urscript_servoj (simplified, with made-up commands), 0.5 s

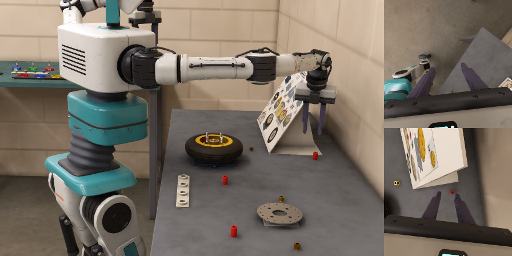R joints 92 38 -96 50 100 -76 -23, 650 -337 961, 18 14 -97, 57 -82 -1, 40. L joints 135 64 -109 105 -66 106 -45, 390 336 1152, 0 0 -100, 100 6 0, 76. Torso joints 390. Base. Camera -689 -1435 1486, 57 76 -30, 81 -59 2
right: servoj([1.6126, 0.6629, -1.6771, 0.8796, 1.7450, -1.3257, -0.4051])
right: rq_move(176)
left: servoj([2.3595, 1.1153, -1.9049, 1.8324, -1.1457, 1.8517, -0.7927])
left: rq_move(104)
set_torso([0.390])
set_base([0.000, 0.000, 0.0000])

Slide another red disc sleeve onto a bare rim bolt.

right: servoj([1.4856, 0.5829, -1.6325, 0.6793, 1.7509, -1.2405, -0.6100])
